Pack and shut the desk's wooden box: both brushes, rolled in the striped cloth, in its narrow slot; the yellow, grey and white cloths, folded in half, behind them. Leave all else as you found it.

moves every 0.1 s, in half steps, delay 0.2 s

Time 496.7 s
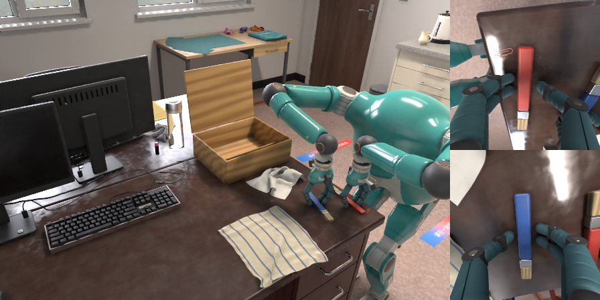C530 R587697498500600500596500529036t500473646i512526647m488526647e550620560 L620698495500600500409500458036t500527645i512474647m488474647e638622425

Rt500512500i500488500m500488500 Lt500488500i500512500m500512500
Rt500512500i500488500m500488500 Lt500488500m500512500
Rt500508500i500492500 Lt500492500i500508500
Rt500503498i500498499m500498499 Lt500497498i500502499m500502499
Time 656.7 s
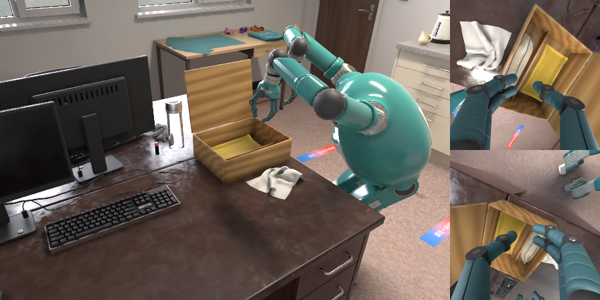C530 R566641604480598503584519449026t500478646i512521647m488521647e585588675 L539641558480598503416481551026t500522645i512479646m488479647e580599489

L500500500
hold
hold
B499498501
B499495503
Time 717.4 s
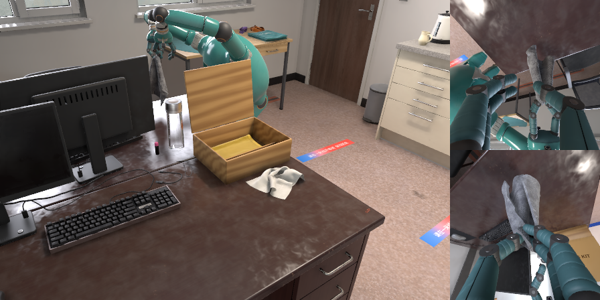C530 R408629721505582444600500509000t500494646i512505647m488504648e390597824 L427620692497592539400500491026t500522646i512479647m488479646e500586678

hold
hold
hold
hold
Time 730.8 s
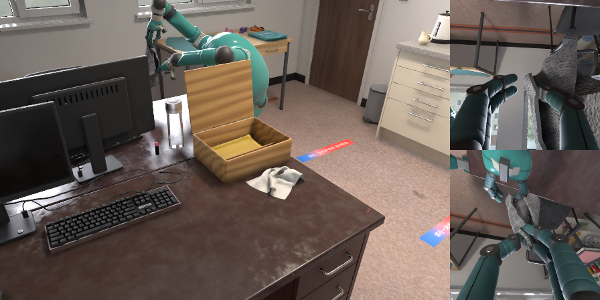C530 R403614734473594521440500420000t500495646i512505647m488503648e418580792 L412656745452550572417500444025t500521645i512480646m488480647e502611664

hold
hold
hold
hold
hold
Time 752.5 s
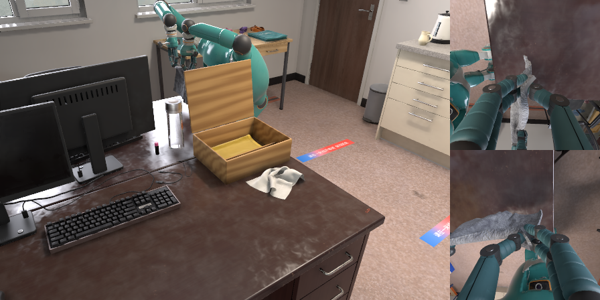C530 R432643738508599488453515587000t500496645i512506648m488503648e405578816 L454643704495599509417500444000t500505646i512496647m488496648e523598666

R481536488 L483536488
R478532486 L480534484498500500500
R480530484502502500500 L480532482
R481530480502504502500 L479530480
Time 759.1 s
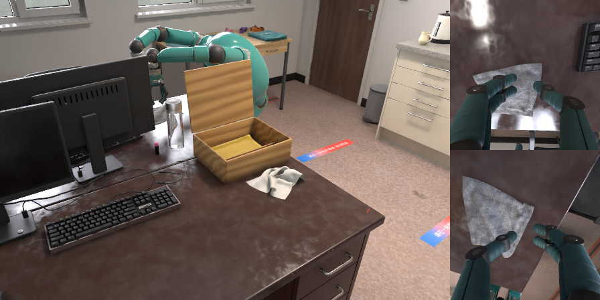C530 R389669706504600493416507553027t500478646i512521646m488521647e406610781 L418670665500600499417500445027t500522646i512479646m488479647e491611669

R522484524498466502500 L530486524
R520490524498470502500 L530490524
R519494522500474500500e491482523 L528494522t500501500m500499500
R516498515500482500500 L520498516
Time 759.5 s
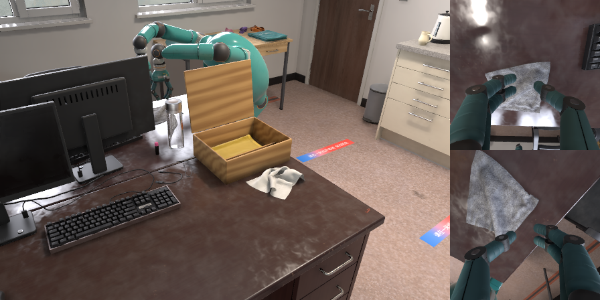C530 R393665711504600493405506529028t500477646i512522646m488522647e402606787 L424666670500600499417500445028t500523646i512478646m488478647e497608667

R510500510500488500500 L513498511
R506500507500494500500 L506500507
L502500502
hold
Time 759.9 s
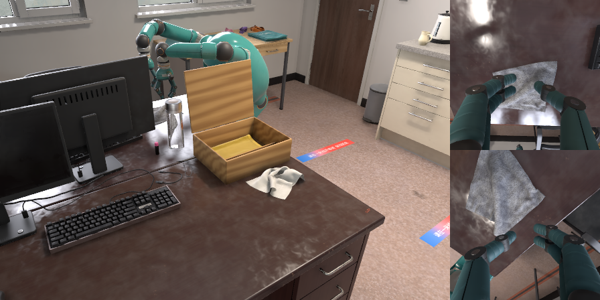C530 R396665714504600493402506517028t500477646i512522646m488522647e400603792 L428666673500600499417500445029t500524646i512478647m488477647e502607666

hold
R500502500500490500500
R500502500500476502500t500499500i500501500m500501500 L498500500500498500500i500499500
R500500500498462502500 L498502500500496500500
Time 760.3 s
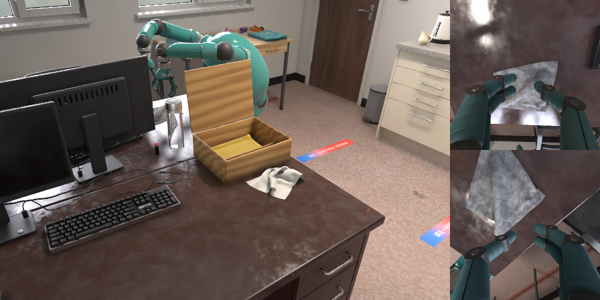C530 R396665714504600493401505516028t500477646i512522646m488522647e400603792 L428666673500600500417500445029t500524646i512478647m488477647e502607666

R502500502498450502500 L498504500500496500500
R502504502499438504500 L498506500500496500500
R502506502499428504500i500501500m500501500e498508498 L498506502500494500500t500501500i500499500m500499500
R504506501499424504500 L498508502500494500500
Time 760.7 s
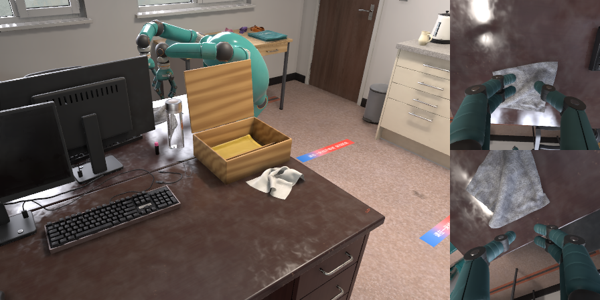C530 R396665715504600494401503484030t500476646i512523646m488523647e399604792 L428666674501600500418500442030t500524646i512477647m488477647e502607666

R504504501497422505500 L498508502500494502500
R503506503497422505500 L496508501500494502500
R503508503499424504500t500499500e496508501 L496510501500494500500
R504508501499424504500e499506496 L498512502500494498500
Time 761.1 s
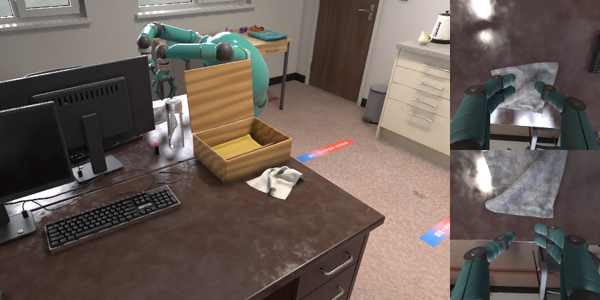C530 R397666715504600494427499432031t500476646i512524647m488524647e398607792 L427668674500600500421500439031t500525646i512476647m488477647e501607666

R504510499499424504500e499510494 L498514502500494500500
R504514499499424504500e497514495 L497516503500494500500
R508514498499422504500e497516495 L497518503500494500500
R507516496501422504500e500518492 L497520505500494500500
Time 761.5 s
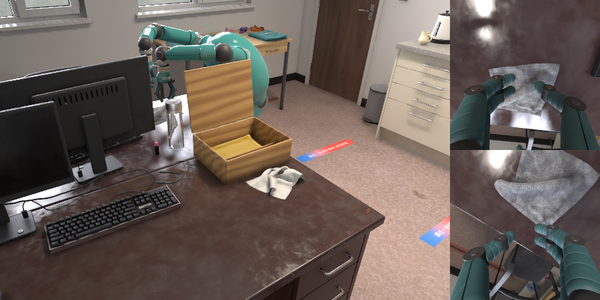C530 R398668715503600495476496403032t500475646i512524647m488524647e397609792 L427671674500600500424500435031t500525646i512476647m488476647e501608666

R507520494501424504500e502516489 L497522505500494500500
R509520494498424502500e500516490 L495522505500496500500
R511520493498422502500e500516492 L497522505500494500500
R509522494501422504500 L499522504500494500500
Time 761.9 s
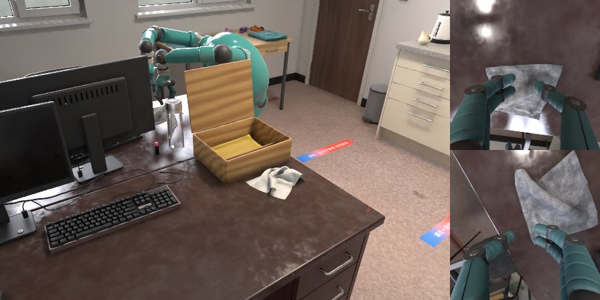C530 R399672714502600497534496406032t500475646i512524647m488524647e397613790 L426675675500600500427500432031t500525646i512476647m488476647e499610666

R509520494501424504500 L497522503500494502500
R509520494500424502500 L497522503
R508522492500422502500e504514491 L497520505500496500500
R508522492500422502500 L497520505500496500500
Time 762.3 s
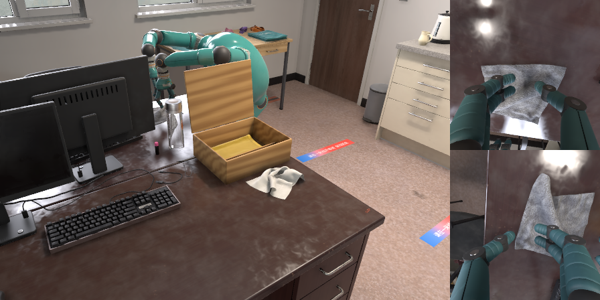C530 R401677713502600498580497440032t500475646i512524647m488524647e397617788 L425680676500600500430500429031t500525646i512476647m488476647e498611666

R508524492500424502500 L497520505500496500500
R510526491500424502500 L497520503502494500500
R508522490500424502500e507514486 L497518503
R508522492502432502500e508512490 L497516503500496500500
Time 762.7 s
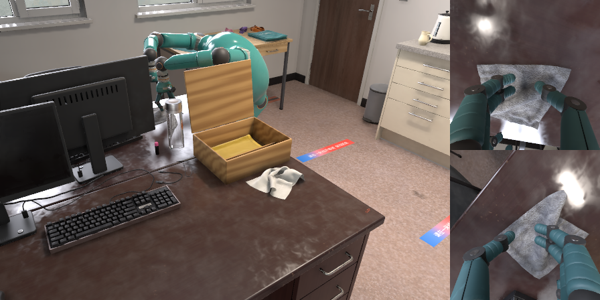C530 R403682711501600499600499495032t500475646i512524647m488524647e398621786 L424685677500600500432500427031t500525646i512476647m488476647e497613666

R508518492500442502500e506510490 L498514502
R505514495500458500500 L498510502500498500500
R503510497500472500500 L500508502500498500500
R502504498500484500500
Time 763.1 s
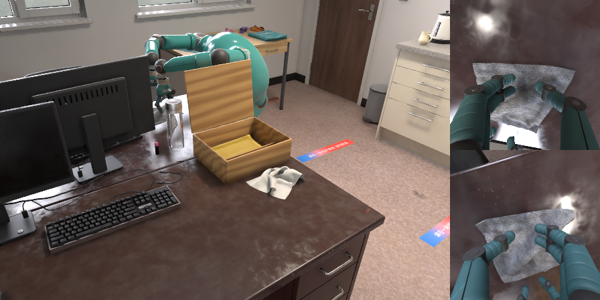C530 R405686709500600500591500542032t500475646i512524647m488524647e400624783 L424688678500600500434500425031t500525646i512476647m488476647e496614666

hold
hold
R500516502 L498516500
R499534504 L500530500e494504501
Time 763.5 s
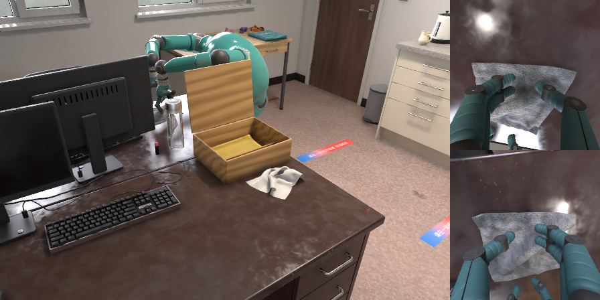C530 R405687709500600500586500551032t500475646i512524647m488524647e400625783 L424689678500600500435500424031t500525646i512476647m488476647e496615666

R497542505 L500536500
R497536503 L500532502
R498522502 L502520500
L500506500
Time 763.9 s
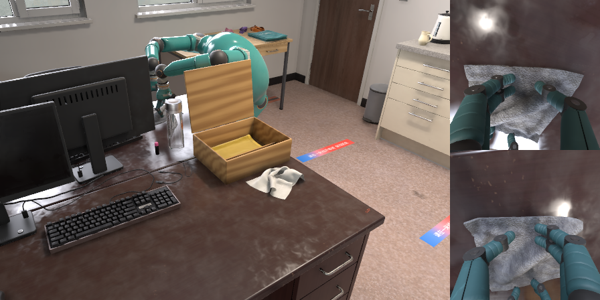C530 R405694710500600500586500550032t500475646i512524647m488524647e399628783 L424695678500600500435500424031t500525646i512476647m488476647e495616666

L500500500
hold
R500500500
R500502500 L500502500
R500506500 L500506500
R500508500 L500508500
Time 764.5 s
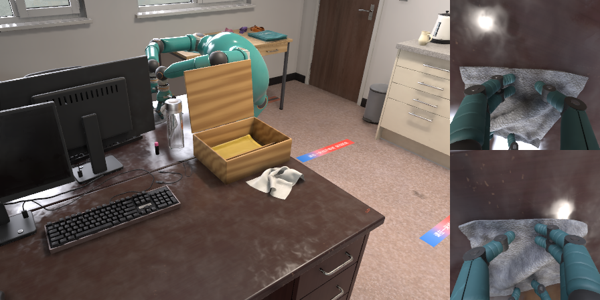C530 R405696710500600500586500550032t500475646i512524647m488524647e399630783 L424696678500600500435500424031t500525646i512476647m488476647e495617666

R500508500 L500508500
R500506500 L500506500
R500508500 L500508500
Lm500499500
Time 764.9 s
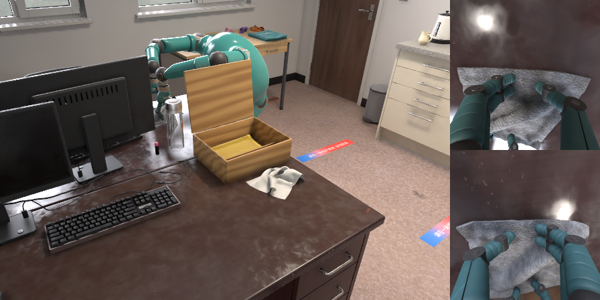C530 R405697710500600500586500550032t500475646i512524647m488524647e399630783 L424698678500600500435500424031t500525646i512477646m488477647e494618665

hold
Li500499501
hold
Ri500501500m500501500
Li500498501
Rt500501500i500501501
Lm500498501
Rt500504500i500497501m500497501 Lt500496500i500503501m500503501
Rt500505500i500495500m500496500 Lt500495500i500504500m500504500
Rt500505500m500495500 Lt500495500i500505500m500505500
Rt500505500i500495500m500495500 Lt500495500i500505500m500505500
